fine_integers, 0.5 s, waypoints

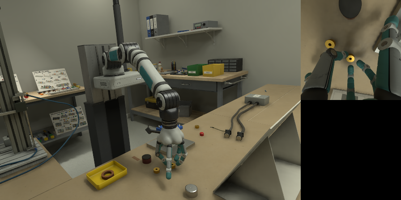R 730 -259 31, 0 0 -100, 65 76 0, 32, tips 0 -24 147, 109 -35 133, 15 19 147, -15 20 146, -113 -36 130. Camera 1165 -801 465, -68 70 -25, 73 68 -8
72998,-25947,3120,-10907,-29438,-43,3246,0,-2406,14663,10907,-3503,13274,1455,1935,14665,-1466,1954,14636,-11259,-3635,12951

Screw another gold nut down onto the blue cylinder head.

73061,-25965,1560,-10919,-29461,-42,811,0,-1607,14672,11309,-3628,12868,970,1353,14680,-1025,1413,14647,-11255,-3630,12962
